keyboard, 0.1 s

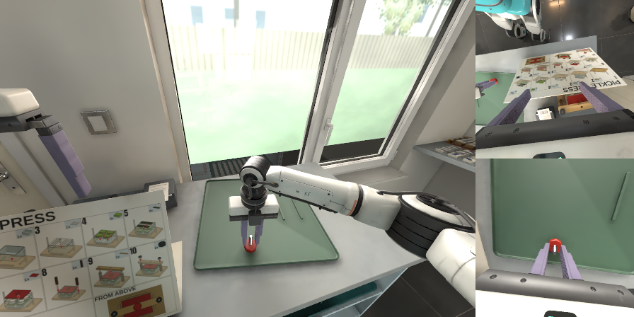R 41 483 321, 0 100 0, 100 0 8, 28. L -347 197 212, 0 100 0, -97 0 -26, 128. Base. Camera 528, 0 51 86, 100 0 0

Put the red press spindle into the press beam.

-
